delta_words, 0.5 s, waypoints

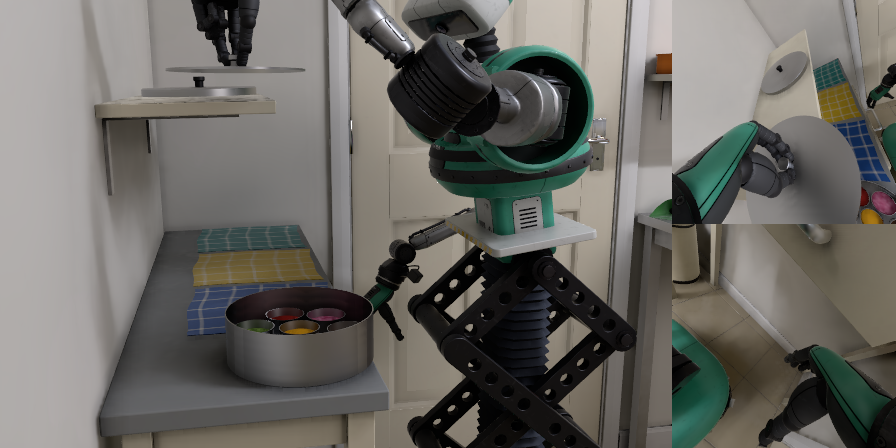R 83 607 1523, 16 99 6, -93 17 -32, 96, tips 15 -12 123, 21 106 124, 4 106 125, -13 107 122, -28 104 102. L -139 -27 1014, 0 100 -1, 56 -1 -83, 9, tips 15 -34 124, 24 -57 125, 6 -59 125, -11 -43 56, -22 -42 50. Base. Camera 1211, 0 21 98, 100 2 0

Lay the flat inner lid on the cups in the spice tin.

R right 0t500500500 L right 135 down 22 near 143 tipaway 0 close 9t501482494i498510496m500509496r500500500l500500500 B500500500
